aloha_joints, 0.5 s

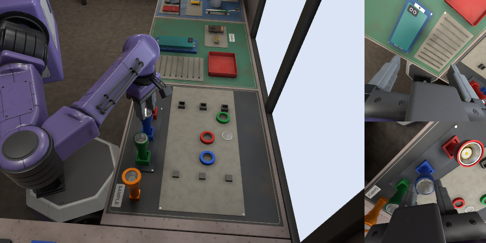R joints 148 97 34 139 48 118 58, 338 -321 129, 0 0 -100, 80 60 0, 38. L joints 137 -3 25 70 8 -83 50, 581 82 230, 0 0 -100, 0 -100 0, 94. Torso joints 683. Base. Camera 224 -873 722, 26 60 -75, 94 -35 4
[2.386, -0.049, 0.444, 1.218, 0.132, -1.446, 0.879, 1.00, 2.587, 1.692, 0.590, 2.422, 0.841, 2.053, 1.016, 0.40, 0.683, 0.000, 0.000, 0.000]

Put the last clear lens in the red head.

[2.385, -0.049, 0.444, 1.216, 0.132, -1.446, 0.879, 1.00, 2.619, 1.624, 0.589, 2.366, 0.915, 2.024, 1.016, 0.55, 0.683, 0.000, 0.000, 0.000]
